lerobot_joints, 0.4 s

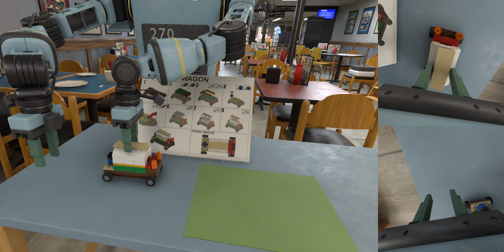R joints 85 29 -85 61 -104 77 -54, 586 -250 115, 1 -1 -100, -100 5 -1, 40. L joints 85 -5 -95 60 -106 77 -24, 477 -74 107, 1 0 -100, 100 -5 1, 40. Torso joints 485. Base. Camera 1044 137 401, -92 -7 -37, -9 100 2
{"right_j1.pos": 84.5, "right_j2.pos": 28.5, "right_j3.pos": -85.3, "right_j4.pos": 60.6, "right_j5.pos": -104.0, "right_j6.pos": 76.6, "right_j7.pos": -54.4, "right_grip.pos": 36, "left_j1.pos": 85.0, "left_j2.pos": -5.0, "left_j3.pos": -95.2, "left_j4.pos": 60.5, "left_j5.pos": -106.5, "left_j6.pos": 77.1, "left_j7.pos": -24.3, "left_grip.pos": 36, "t1.pos": 485.0, "forward.pos": 0.0, "left.pos": 0.0, "turn_left.pos": 0.0}

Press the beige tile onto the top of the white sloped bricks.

{"right_j1.pos": 84.4, "right_j2.pos": 28.5, "right_j3.pos": -85.3, "right_j4.pos": 60.5, "right_j5.pos": -104.0, "right_j6.pos": 76.5, "right_j7.pos": -54.4, "right_grip.pos": 36, "left_j1.pos": 85.9, "left_j2.pos": -4.5, "left_j3.pos": -94.8, "left_j4.pos": 62.1, "left_j5.pos": -106.1, "left_j6.pos": 78.1, "left_j7.pos": -23.5, "left_grip.pos": 12, "t1.pos": 485.6, "forward.pos": -0.2, "left.pos": -0.1, "turn_left.pos": 0.0}
